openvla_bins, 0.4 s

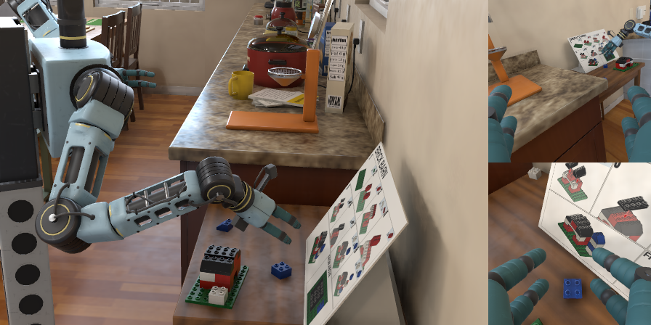R 78 135 1280, 59 46 66, 60 29 -74, 45, tips 18 -31 131, 19 30 131, -19 30 131, -19 -31 131. L -335 -233 1879, 75 31 -58, -66 43 -62, 112, tips 19 66 131, 19 -66 131, -19 -66 131, -19 66 131. Base. Camera 682, 3 -94 -35

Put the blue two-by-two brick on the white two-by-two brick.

132 144 136 128 127 128 103 128 128 128 128 128 128 128 128 128 128 128 128 128 128 128 128 128 128 255 128 128 128 128 128 128 128 128 128 128 128 128 128 128 128
